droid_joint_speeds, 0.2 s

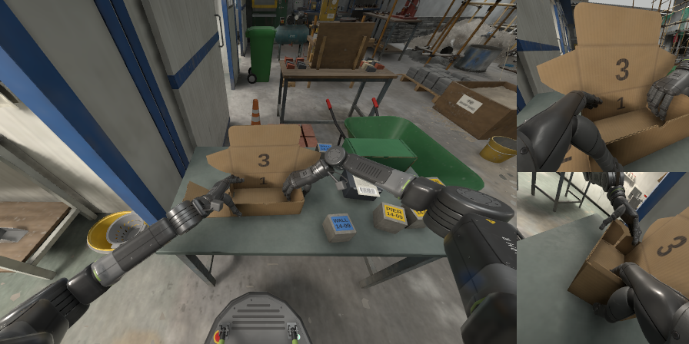R joints 69 39 -83 72 119 -61 -74, 491 -145 27, -6 10 -99, -4 99 11, 26, tips 15 27 125, 21 68 126, 4 68 126, -13 68 122, -28 69 110. L joints 22 41 -45 117 13 -37 74, 465 66 77, 25 -63 -73, -95 -3 -30, 96, tips 15 24 117, 21 -106 124, 4 -107 126, -8 -108 121, -28 -109 99. Torso joints 290. Base. Head 0 45. Camera 93 0 600, 68 0 -73, 0 -100 0

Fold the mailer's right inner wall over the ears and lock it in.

[0.00, 0.00, 0.00, 0.00, 0.00, 0.00, 0.00, 0.92, -0.005, -0.001, 0.002, 0.000, 0.000, 0.000, 0.000, -0.016, -0.017, -0.002, 0.005, -0.004, 0.000, 0.000, 0.000, 0.00, 0.00, 0.00, 0.00, 0.01, 0.00, 0.00, 0.00, 0.009, -0.001, 0.000, 0.000, 0.000, 0.000, 0.000, 0.000, 0.000, 0.000, 0.000, 0.000, 0.000, 0.012, 0.006, 0.000, 0.000, 0.000, 0.00, 0.00, 0.00]
